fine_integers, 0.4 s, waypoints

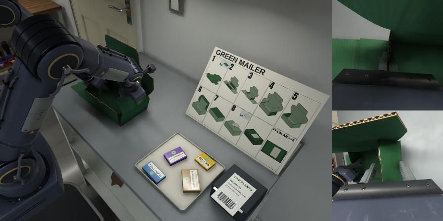R 510 -130 117, 32 43 -85, 4 -90 -44, 60. L 522 98 18, 52 2 -86, 4 -100 0, 2. Base. Camera 89 -736 711, 52 52 -68, 71 -70 1
51001,-12969,11677,-26471,504,-4451,6021,52220,9830,1821,-30145,-676,-8389,227,0,0,0

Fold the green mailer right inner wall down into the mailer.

50884,-7512,10872,-27750,173,-4830,6003,52395,9759,787,-30126,-782,-8395,0,-4,12,1
